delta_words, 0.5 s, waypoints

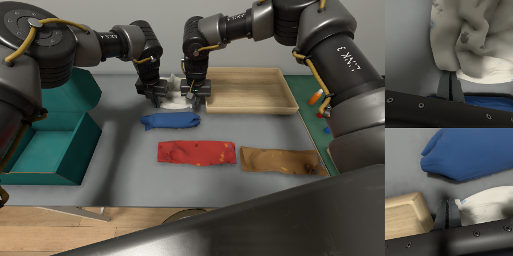R 12 501 467, 0 100 1, -100 0 1, 2. L -150 501 472, 0 100 1, 99 0 -15, 2. Base. Head -14 55. Camera 514, 0 82 57, 100 0 0

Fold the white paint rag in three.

R right 4 down 3 tipaway 0 open 1 L right 3 down 2 tipaway 0 open 2 B500500500
